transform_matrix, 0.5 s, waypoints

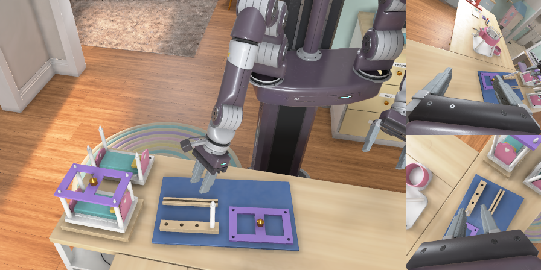R 449 -436 202, 19 -32 -93, -87 -50 0, 34. L 450 70 268, 67 -52 -53, -41 -85 32, 94. Base. Camera 1100 -484 1007, -72 6 -69, 8 100 0
right matrix: 0.460 -0.869 0.185 0.449 -0.808 -0.496 -0.320 -0.436 0.369 -0.003 -0.929 0.202; gripper: 0.034
left matrix: 0.623 -0.407 0.668 0.450 0.000 -0.854 -0.520 0.070 0.782 0.324 -0.533 0.268; gripper: 0.094
base: 0.000 0.000 0.000

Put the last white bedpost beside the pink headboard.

right matrix: 0.511 -0.832 0.216 0.478 -0.776 -0.554 -0.302 -0.404 0.371 -0.013 -0.928 0.180
left matrix: 0.624 -0.408 0.667 0.450 0.000 -0.853 -0.521 0.069 0.782 0.325 -0.532 0.268
